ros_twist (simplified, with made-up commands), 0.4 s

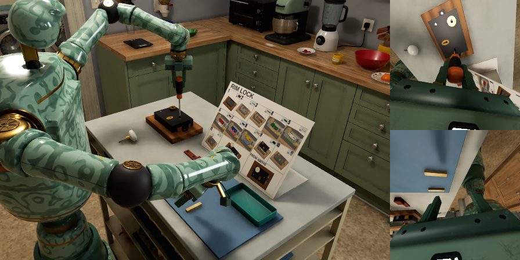R 460 -141 99, -47 34 -82, -58 -82 -1, 70. L 465 397 238, 0 0 -100, 100 -6 0, 28. Base. Camera 421 -904 797, 7 85 -52, 100 -8 0

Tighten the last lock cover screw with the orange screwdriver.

right_twist: {linear: {x: 0.000, y: 0.000, z: 0.000}, angular: {x: 0.00, y: 0.00, z: 0.00}}
right_gripper: {position: 0.070}
left_twist: {linear: {x: -0.003, y: 0.003, z: 0.000}, angular: {x: -0.04, y: -0.02, z: -2.17}}
left_gripper: {position: 0.000}
cmd_vel: {linear: {x: 0.000, y: 0.000}, angular: {z: 0.000}}
